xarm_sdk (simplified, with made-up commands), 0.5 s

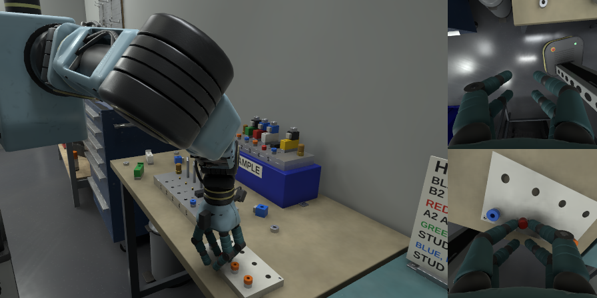R 265 -348 882, 0 0 -100, 21 -98 0, 13, tips 19 -13 131, 19 16 131, -19 11 131, -19 -12 131. L 246 450 1030, 0 0 -100, -25 -97 0, 32, tips 19 24 131, 19 -24 131, -19 -24 131, -19 24 131. Base. Camera -93 -752 1288, 64 71 -30, 74 -67 2
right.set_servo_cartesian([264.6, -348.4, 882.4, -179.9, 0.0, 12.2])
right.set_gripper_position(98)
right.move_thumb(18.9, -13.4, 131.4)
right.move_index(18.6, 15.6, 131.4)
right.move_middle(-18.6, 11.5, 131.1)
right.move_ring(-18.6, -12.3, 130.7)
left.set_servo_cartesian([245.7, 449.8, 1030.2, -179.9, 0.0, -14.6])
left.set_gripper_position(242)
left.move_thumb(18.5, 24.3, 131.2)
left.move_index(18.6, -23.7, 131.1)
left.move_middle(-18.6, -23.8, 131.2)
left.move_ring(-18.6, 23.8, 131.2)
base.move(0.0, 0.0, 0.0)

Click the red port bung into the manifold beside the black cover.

right.set_servo_cartesian([265.8, -346.8, 894.8, -179.9, 0.0, 12.1])
right.set_gripper_position(0)
right.move_thumb(18.9, -7.6, 128.8)
right.move_index(18.6, 6.7, 127.3)
right.move_middle(-18.6, 3.4, 127.8)
right.move_ring(-18.6, -5.0, 127.9)
left.set_servo_cartesian([246.0, 449.6, 1030.3, -180.0, 0.0, -14.6])
left.set_gripper_position(243)
left.move_thumb(18.5, 24.4, 131.1)
left.move_index(18.6, -23.5, 131.3)
left.move_middle(-18.6, -24.1, 131.2)
left.move_ring(-18.6, 24.1, 131.3)
base.move(0.0, -0.2, 0.0)
